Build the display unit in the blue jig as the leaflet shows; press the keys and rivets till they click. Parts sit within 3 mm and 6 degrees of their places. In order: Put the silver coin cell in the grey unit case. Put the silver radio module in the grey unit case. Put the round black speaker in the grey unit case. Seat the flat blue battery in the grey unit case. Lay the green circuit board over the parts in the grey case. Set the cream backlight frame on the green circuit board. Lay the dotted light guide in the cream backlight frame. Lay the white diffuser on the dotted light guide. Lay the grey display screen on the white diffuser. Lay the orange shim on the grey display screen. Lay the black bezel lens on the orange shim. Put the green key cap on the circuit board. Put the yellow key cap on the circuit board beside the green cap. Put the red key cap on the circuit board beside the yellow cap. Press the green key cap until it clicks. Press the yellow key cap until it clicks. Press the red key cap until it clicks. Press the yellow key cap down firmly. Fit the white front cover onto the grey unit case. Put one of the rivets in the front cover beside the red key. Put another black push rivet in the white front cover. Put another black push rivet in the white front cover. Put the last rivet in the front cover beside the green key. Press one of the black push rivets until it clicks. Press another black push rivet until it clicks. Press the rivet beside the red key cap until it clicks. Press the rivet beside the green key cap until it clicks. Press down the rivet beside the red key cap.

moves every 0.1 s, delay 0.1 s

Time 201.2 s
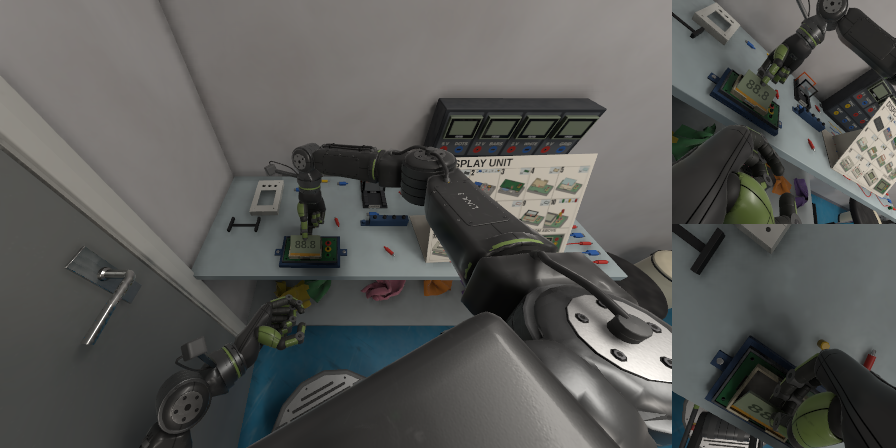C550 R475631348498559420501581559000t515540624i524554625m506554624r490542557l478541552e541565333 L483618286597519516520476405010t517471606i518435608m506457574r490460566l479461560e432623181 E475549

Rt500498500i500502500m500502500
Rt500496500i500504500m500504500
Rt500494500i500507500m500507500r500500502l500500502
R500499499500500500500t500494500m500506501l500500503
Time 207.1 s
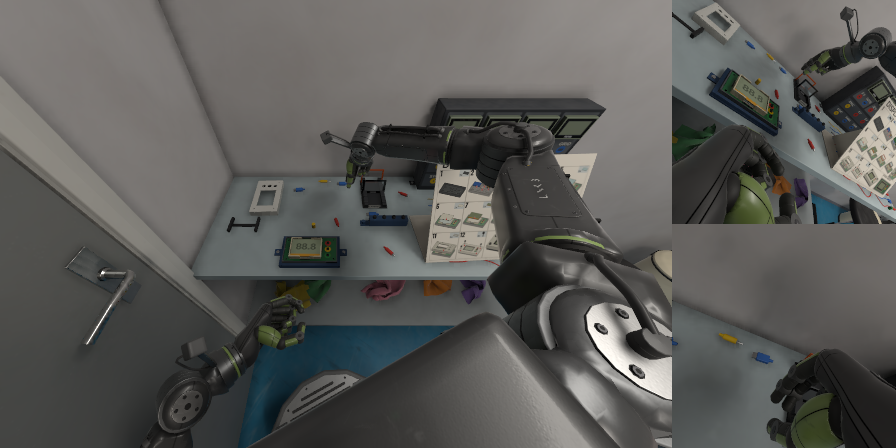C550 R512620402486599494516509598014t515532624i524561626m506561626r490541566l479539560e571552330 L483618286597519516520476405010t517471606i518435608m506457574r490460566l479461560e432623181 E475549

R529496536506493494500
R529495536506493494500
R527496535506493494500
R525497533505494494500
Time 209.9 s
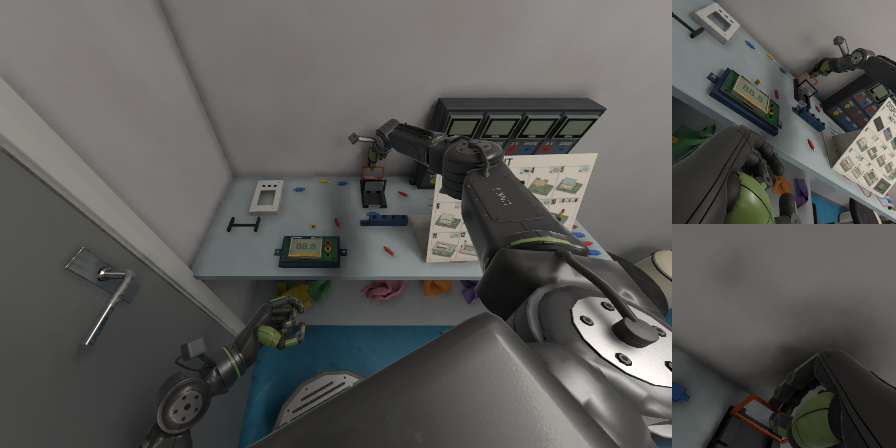C550 R531625429500600505500495600000t515539624i524552625m507553625r490540562l479539556e560560332 L483618286597519516520476405010t517471606i518435608m506457574r490460566l479461560e432623181 E475549

R500474499
R499471498t500505498r500501498l500501499
R499471498
R500475499
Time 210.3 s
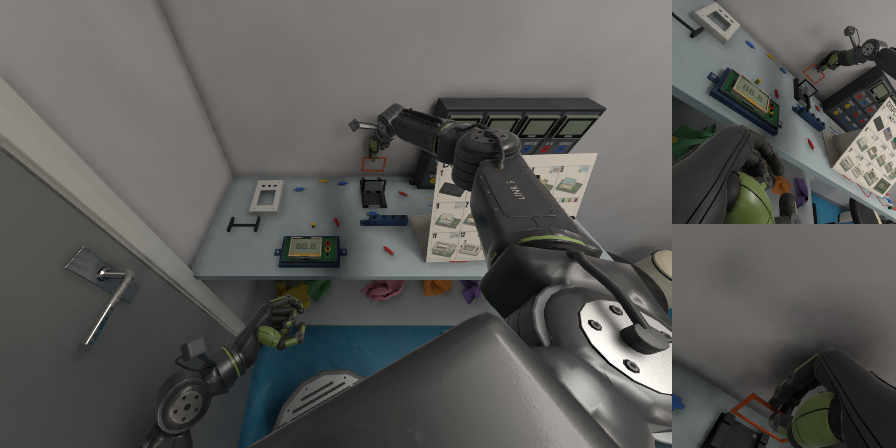C550 R531614429500600506500494600000t515539624i524552625m507553625r490541560l478540554e563554332 L483618286597519516520476405010t517471606i518435608m506457574r490460566l479461560e432623181 E475549

R499480499
R499488498
hold
hold
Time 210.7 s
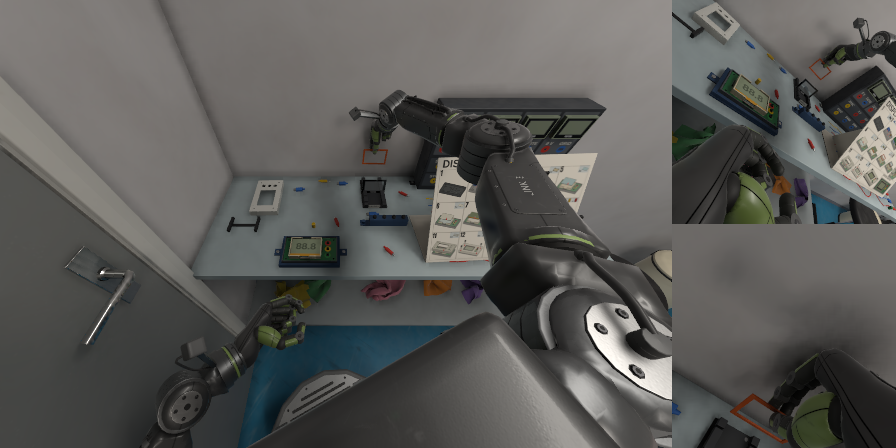C550 R531609429500600506500494600000t515539624i523552625m507552625r490541559l478540554e564552332 L483618286597519516520476405010t517471606i518435608m506457574r490460566l479461560e432623181 E475549

hold
hold
hold
R499498498
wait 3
R492498490497498499500
R484498481494497498500e501493500
R475498472491496498500e500491500
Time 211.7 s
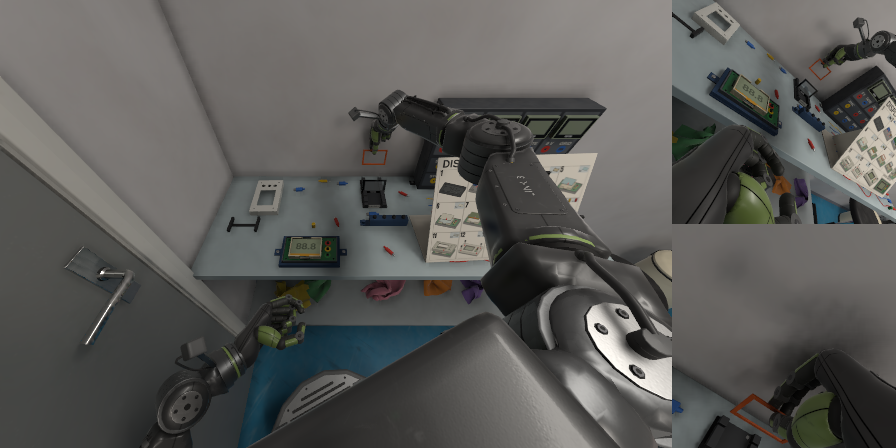C550 R528609426500600502498498600000t515539624i523552625m507552625r490541559l478540554e564551332 L483618286597519516520476405010t517471606i518435608m506457574r490460566l479461560e432623181 E475549

R470499465489494498500e498493501
R466499461488493497500e496494501
R466500460487493497500e491493502
R465499460486493497500e486494503
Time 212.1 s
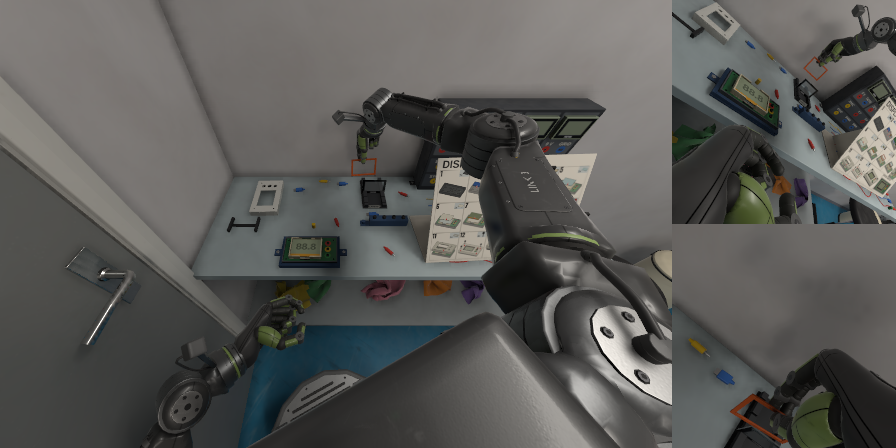C550 R516609410505599486490514598000t515539624i523552625m507552625r490541559l478540554e563548332 L483618286597519516520476405010t517471606i518435608m506457574r490460566l479461560e432623181 E475549

R465499460486493497500
R465499460487494497500
R465500460487494497500
R466500460486493497500
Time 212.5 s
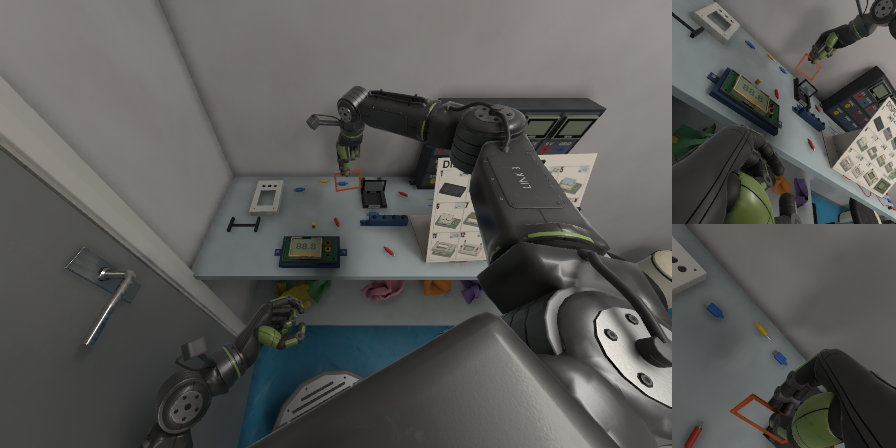C550 R501609392512594467482534592000t515539624i523552625m507552625r490541559l478540554e556547334 L483618286597519516520476405010t517471606i518435608m506457574r490460566l479461560e433623181 E475549

R466500460486493497500
R465500461487494498500e473501502
R466501461487494497500e470501501
R466500460487493497500e468502500
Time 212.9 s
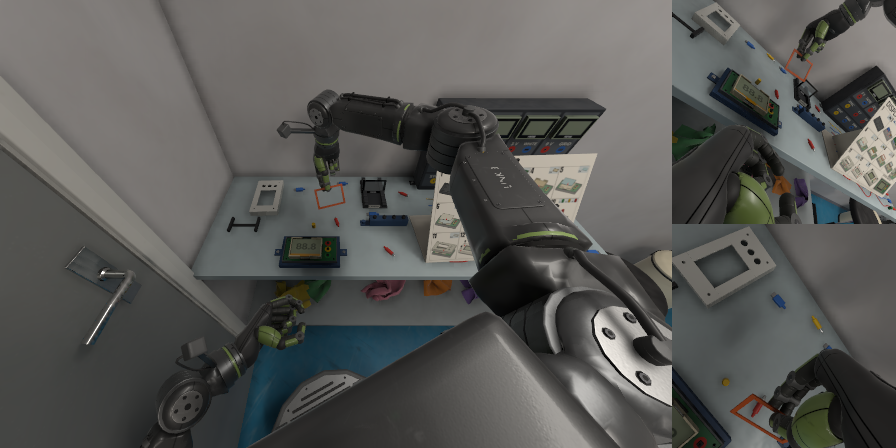C550 R486610374520585451475553581000t515539624i523552625m507552625r490541559l478540554e545547334 L483618286597519516520476405010t517471606i518435608m506457574r490460566l479461560e433623181 E475549

R466502460487493497500e470505497
R470509465489495498500e471509497
R475517470491496498500
R484526480495497499500
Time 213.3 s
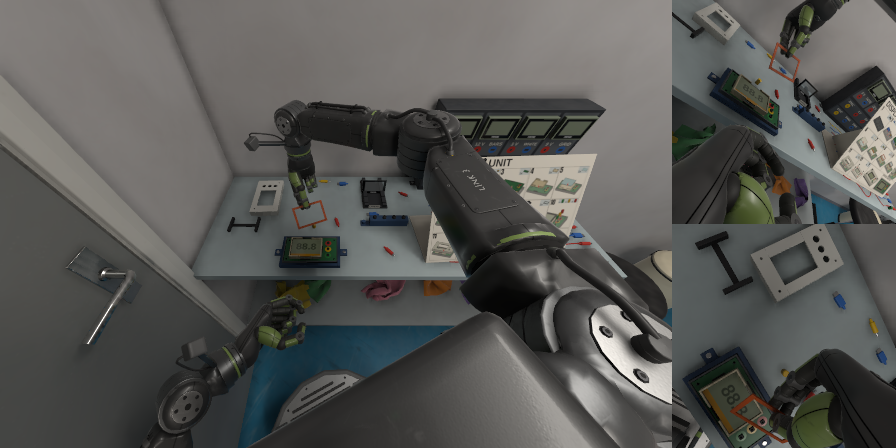C550 R473613357529573439471568567000t515539624i523552625m507552625r490541559l478540554e532551333 L483618286597519516520476405010t517471606i518435608m506457574r490460566l479461560e433623181 E475549

R492531489
R496529494
R498522495m499496498l501500499
R499512497
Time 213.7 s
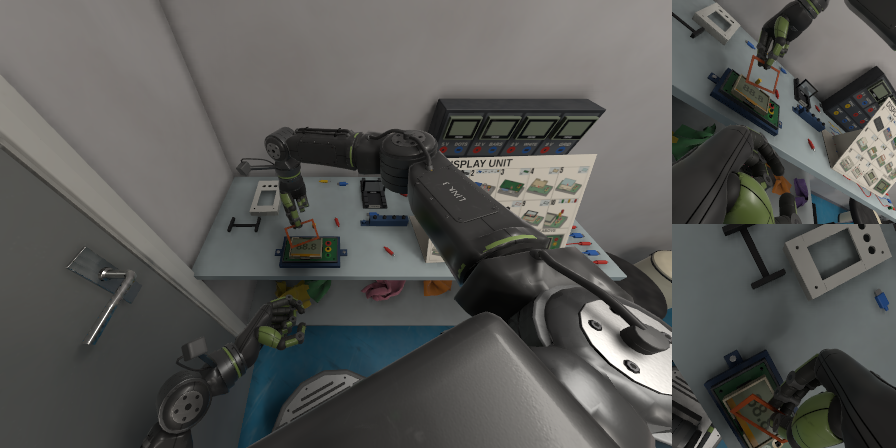C550 R469625352531571437470570565000t515539624i523552625m507552625r490541559l478540554e529558332 L483618286597519516520476405010t517471606i518435608m506457574r490460566l479461560e433623181 E475549

hold
hold
hold
hold
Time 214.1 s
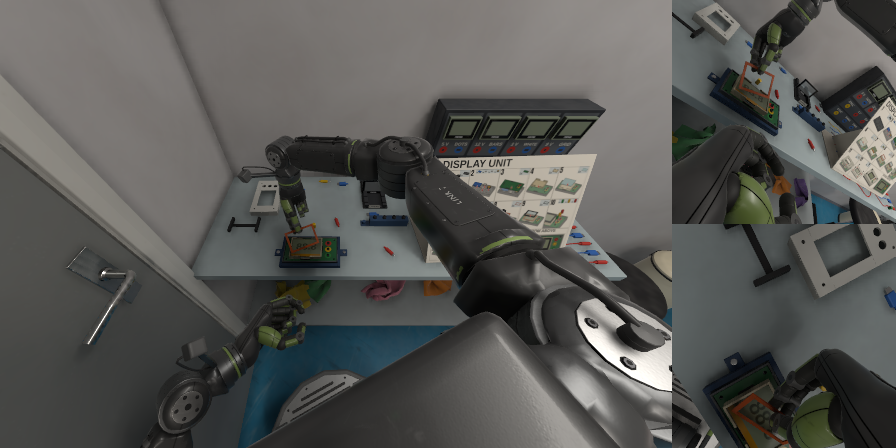C550 R469627352530572437470570565000t515538624i523552625m506552625r490541559l479540553e529559332 L483618286597519516520476405010t517471606i518435608m506457574r490460566l479461560e433623181 E475549

hold
R501499500
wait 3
R502500500498501500500
R503502500497503501500
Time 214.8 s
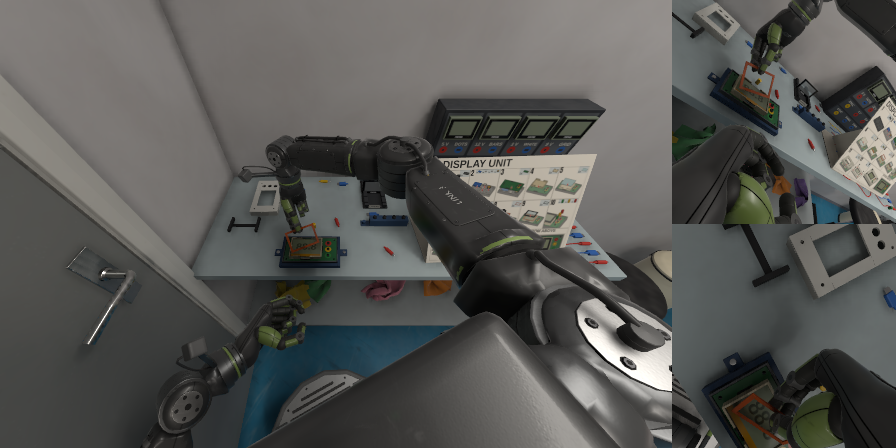C550 R469627352530572437470570565000t515538624i523552625m506552625r490541559l479540553e529559332 L483618286597519516520476405010t517471606i518435608m506457574r490460566l479461560e433623181 E475549

R503503498498504501500
R504503498500505500500
R505502496500509500500
R506500494500513500500
